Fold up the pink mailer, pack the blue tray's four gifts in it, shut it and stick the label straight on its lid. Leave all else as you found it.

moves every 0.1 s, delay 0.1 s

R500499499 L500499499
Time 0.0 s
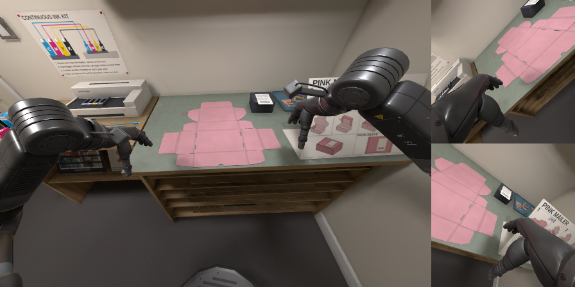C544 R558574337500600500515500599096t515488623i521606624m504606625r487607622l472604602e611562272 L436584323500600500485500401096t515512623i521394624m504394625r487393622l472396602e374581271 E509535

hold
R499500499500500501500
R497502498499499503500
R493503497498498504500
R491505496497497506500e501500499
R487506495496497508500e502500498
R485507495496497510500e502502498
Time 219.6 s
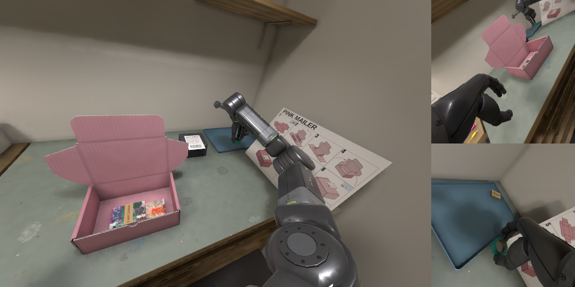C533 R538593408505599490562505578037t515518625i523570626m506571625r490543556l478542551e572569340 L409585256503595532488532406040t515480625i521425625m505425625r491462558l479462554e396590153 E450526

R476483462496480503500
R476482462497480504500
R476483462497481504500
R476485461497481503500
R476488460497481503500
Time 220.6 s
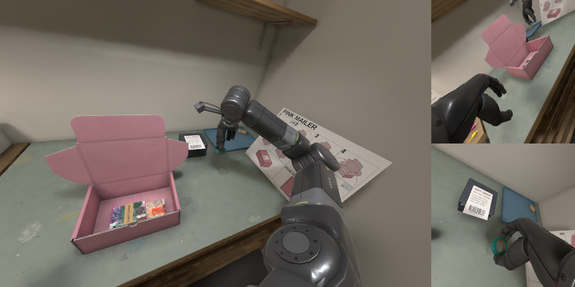C533 R514582367505599484497516599037t515519624i523570625m506571625r490543556l478542551e583561335 L409585256503595532488532406040t515480625i521425625m505425625r491462558l479462554e396590153 E450526

R479497458497481504500e499499500
R479496457497481504500e495503503
R479498457496481503500
R478497458496480503500
R477497458497480503500e482510510
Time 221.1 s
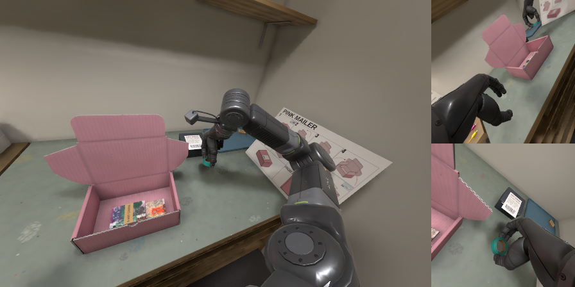C533 R503581346506598480464521591037t515519624i523570625m506571625r490543556l478542551e581562336 L409585256503595532488532406040t515480625i521425625m505425625r491462558l479462554e396590153 E450526

R476497460498481503500e477510512
R470498463500484502500e464508516
R462499467503488502500e451505519
R454499472506491502500t501511498i500494499m500494498e441497518
R450500475508492501500e438490516
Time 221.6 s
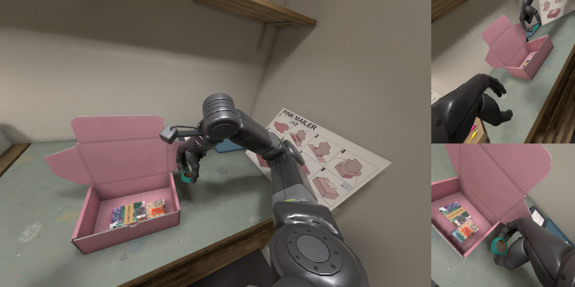C533 R486581327508598484439518577037t515519624i524570625m506571625r490543556l478542551e564567344 L409586256503595532488532406040t515480625i521425625m505425625r491462558l479462554e396590153 E450526

R449499477509492501500e439482510
R449499477509493501500t501513498i499494499e443478506
R449500477509493501500t502515498i499493499m500493498e445471500
R450503477509493501500t502516497e450470497
R457516481507494502500e461477494
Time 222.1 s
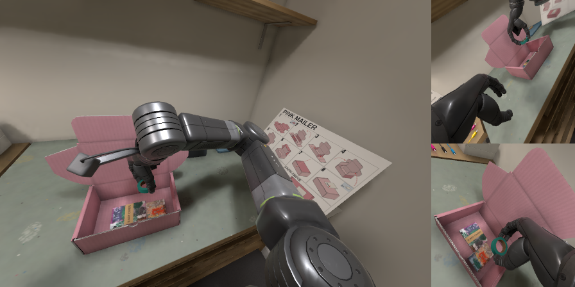C533 R460582316509600501429506570037t515518624i524570626m506570625r490543556l478542551e533557349 L409586256503595532488532406040t515480625i521425625m505425625r491462558l479462554e396590153 E450526

R468531486505496502500i499492498e471494494
R483544493503498501500
R495549498501499501500
R501539500
R503524500
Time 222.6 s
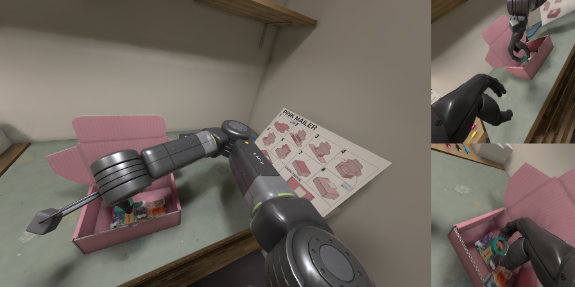C533 R448601312508599508425500566037t515519624i524570625m506571625r490543556l478542551e520556347 L410586256504595532488532406040t515480625i521425625m505425625r491462558l479462554e397590153 E450526

R502515500t501511498i499494499m500494498
R502513499
R501508500
hold
hold
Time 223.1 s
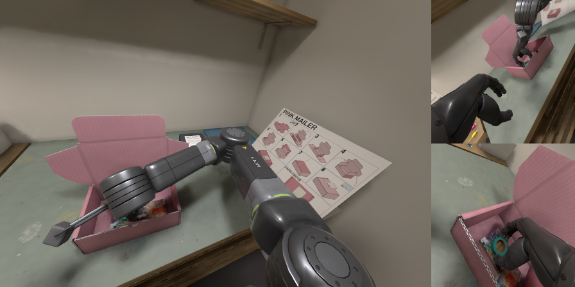C533 R448608312507599508425500566037t515518624i524570626m507570625r490543556l478542551e521562347 L410586256504595532488532406040t515480625i521425625m505425625r491462558l479462554e397590153 E450526

hold
Rt500506499i499498499m500498499
Rt500499500i500499500m500499500
Ri500501500m500501500
Rt500499500i500502500m500502500
Rt500499500i500503500m500503500
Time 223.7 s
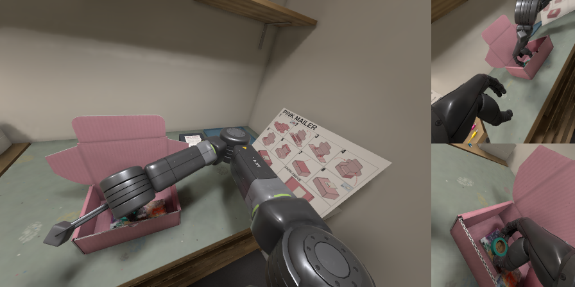C533 R448608312507599508425500566040t515515624i524570625m507571625r490543556l478542551e521562347 L409586256504595532488532406040t515480625i521425625m505425625r491462558l479462554e397590153 E450526

Rt500498500i500504500m500503500
Rt500494500i500512500m500509500r500500503l500498502
Rt500496500i500514500r500499504l501497503
Rt500499500i500512500r500498507l500499504
Ri500507500l500500503
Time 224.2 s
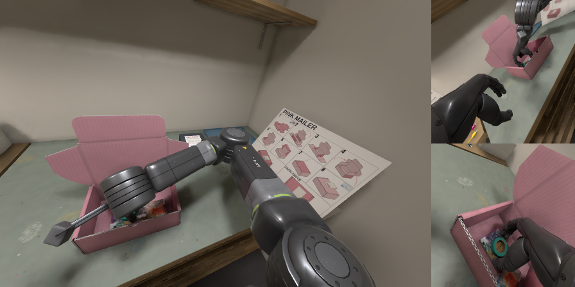C533 R448608312507599508425500566055t515511624i524582625m507580625r490542559l479539553e521562347 L410586256504595532488532406040t515480625i521425625m505425625r491462558l479462554e397590153 E450526

R501487499r500501503l500500502
R501464499i500497500r500500502l500500502e498479500
R503447500i500495500r500500502e500470500
R509443502499500499500i500495500l501500502e505471500
R522455505495499497500e520479502
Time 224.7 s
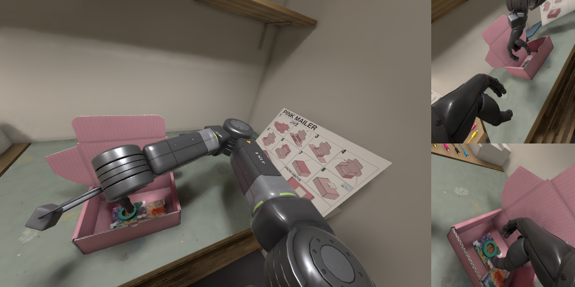C533 R449593312507599508425500566055t515512624i524583625m507581625r490541565l478540557e521555347 L410586256504595532488532406040t515480625i521425625m505425625r491462558l479462554e397590153 E450526

R538470510490499495500r500499501l500500502e540488504
R550485513487499493500l500500502
R555491514486499492500
R556494515486499491500
R555495514486499491500
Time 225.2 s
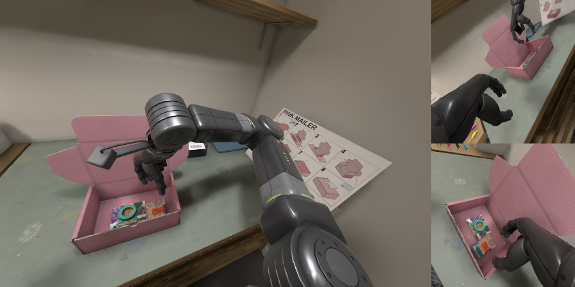C533 R471581317517598489425520563054t515512624i524581625m507581625r490540566l479539560e542550348 L409586256504595532488532406040t515480625i521425625m505425625r491462558l479462554e396590153 E450526

R554495516486500492500
R553495519486500492500
R546495528490502493500
R534496539498508497500
R524497548505512500500
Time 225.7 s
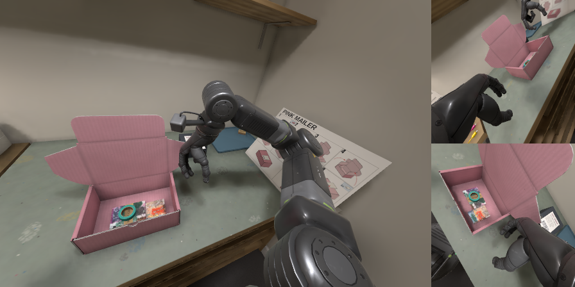C533 R497579327528591469430542558054t515512624i524581625m507581625r490540566l479539560e571554342 L409586256504595532488532406040t515480625i521425625m505425625r491462558l479462554e396590153 E450526

R518498552507513501500
R516498555507513501500
R515498555508513501500
R514498555508513501500
R514498553508513501500
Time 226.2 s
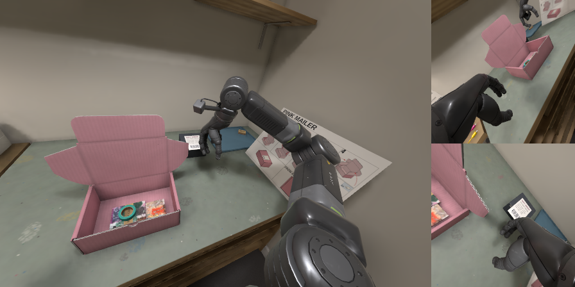C533 R506578356520594473445533577054t515512624i524581625m507581625r490540566l479539560e581555337 L409586256504595532488532406040t515480625i521425625m505425625r491462558l479462554e396590153 E450526

R514497554508514501500
R513498554508514501500
R515499554508513501500
R518501553508513501500
R522503550508513501500
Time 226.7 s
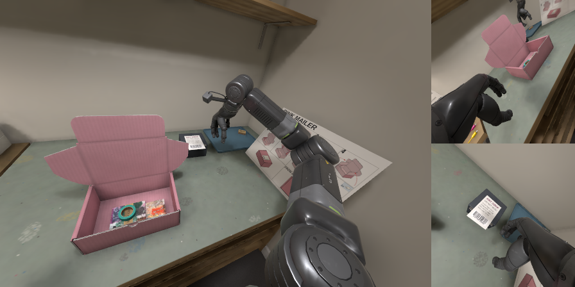C533 R514578384512597481465522591054t515512624i524581625m507581625r490540566l479539560e580556337 L409586256503595532488532406040t515480625i521425625m505425625r491462558l479462554e396590153 E450526

R526507549508514501500
R528509547508513502500
R530510546508513502500e502499500
R530510545508513501500e500499501
R530509545508514501500e496499503
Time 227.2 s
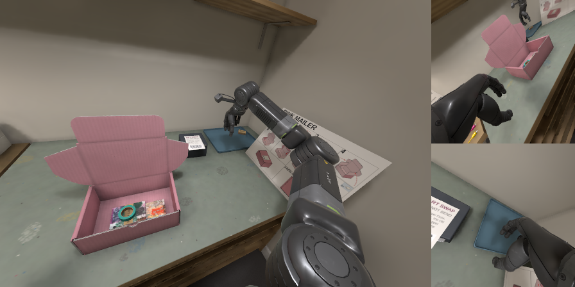C533 R528583410506599490487511599054t515512624i524581625m507581625r490540566l479539560e580557337 L409586256503595532488532406040t515480625i521425625m505425625r491462558l479462554e396590153 E450526

R529510545508514501500
R529509546508513501500
R529510546508513501500
R529510546509513501500
R527509544508513501500
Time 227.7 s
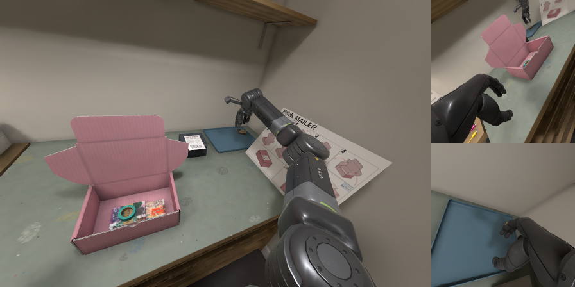C533 R544589434503600501511499599054t515512624i524581625m507581625r490540566l479539560e575557339 L409586256503595532488532406040t515480625i521425625m505425625r491462558l479462554e396590153 E450526

R525508541507512501500
R521507535507510501500
R512504521505506500500
R503500508
R499497501502501499500
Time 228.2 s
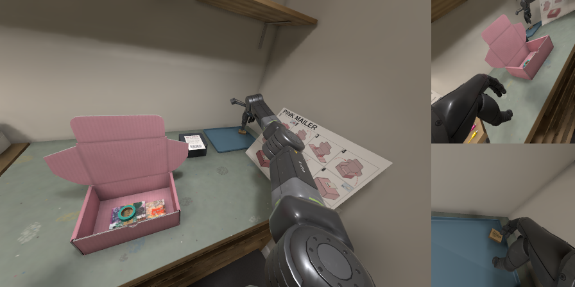C533 R555593451502600509527491596054t515512624i524581625m507581625r490540566l479539560e560557345 L409586256503595532488532406040t515480625i521425625m505425625r491462558l479462554e396590153 E450526

hold
hold
hold
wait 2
R499498499
hold
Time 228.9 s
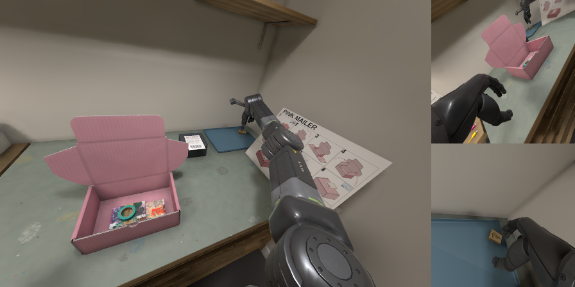C533 R554593451503599510527489596054t515512624i524581625m507581625r490540566l479539560e559557346 L409586256503595532488532406040t515480625i521425625m505425625r491462558l479462554e396590153 E450526

R499498498
hold
hold
R500498499
B498496502
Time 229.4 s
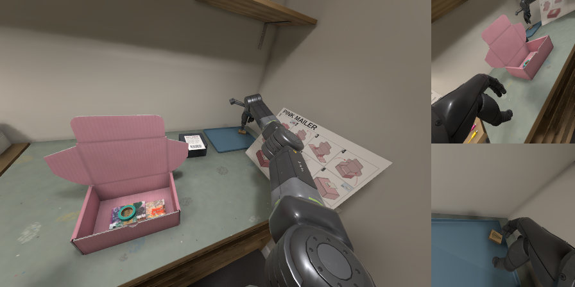C533 R554593451503599510527489596054t515512624i524581625m507581625r490540566l479539560e559557346 L409586256503595532488532406040t515480625i521425625m505425625r491462558l479462554e396590153 E450526

B492485507
B485471513
B480461517
B478457518
B480461517
